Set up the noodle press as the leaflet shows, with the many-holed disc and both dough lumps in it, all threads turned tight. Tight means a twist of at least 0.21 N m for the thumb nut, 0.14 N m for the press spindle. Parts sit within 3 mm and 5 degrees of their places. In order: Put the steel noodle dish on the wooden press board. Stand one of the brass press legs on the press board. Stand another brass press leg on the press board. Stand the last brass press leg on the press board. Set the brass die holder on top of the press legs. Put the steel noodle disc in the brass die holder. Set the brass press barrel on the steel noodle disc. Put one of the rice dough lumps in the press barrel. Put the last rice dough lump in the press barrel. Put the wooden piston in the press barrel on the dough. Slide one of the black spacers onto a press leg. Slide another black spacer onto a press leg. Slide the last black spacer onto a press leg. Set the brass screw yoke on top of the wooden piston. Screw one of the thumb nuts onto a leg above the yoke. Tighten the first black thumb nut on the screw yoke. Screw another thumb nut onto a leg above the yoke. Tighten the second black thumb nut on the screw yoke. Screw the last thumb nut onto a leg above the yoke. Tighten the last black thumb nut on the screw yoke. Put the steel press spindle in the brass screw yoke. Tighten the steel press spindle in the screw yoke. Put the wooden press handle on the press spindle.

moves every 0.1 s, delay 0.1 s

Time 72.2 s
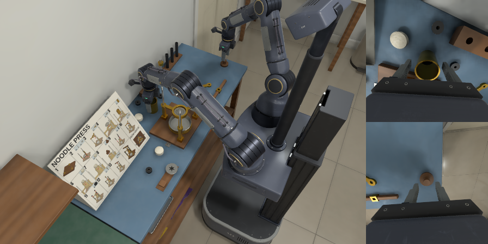C554 R558806589500600500549500587044e587692542 L457811506500600500525500597082e500716451

L500501499
hold
L500499499500500500460
L501499499500500500460
L501499499500500500460
hold
L500499499500500500460
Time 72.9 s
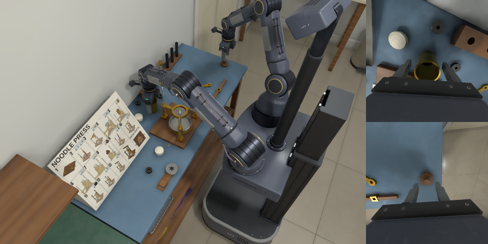C554 R558806589500600500549500587044e587692542 L457812506500600500524500597076e500716451

L500500499500500500460
L500500499500500500490
L500500499500500500490
L500500499500500500490
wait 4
L501496499
L502491499
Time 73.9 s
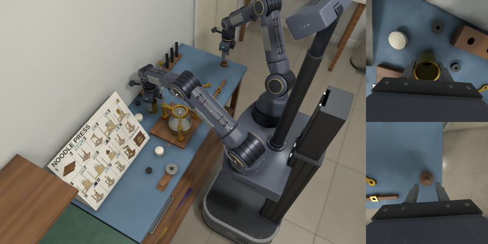C554 R558806589500600500549500587044e587692542 L457812506500600500525500597056e500717451

L506481501501501500500
L512473503501502500500
L522464506500503500500
L530462507500504500500
L537460506500506500500
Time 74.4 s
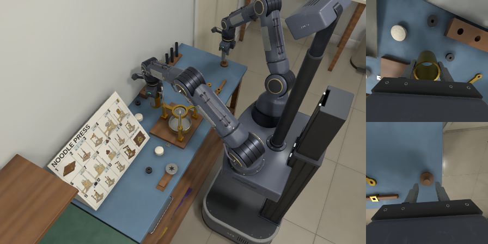C554 R558806589500600500549500587044e587692542 L463801508500600500528500596056e504710450

L539461502500507500500
L539461495500506500500
L538462487500506500500
L534466477500506500500
L530469468500507500500
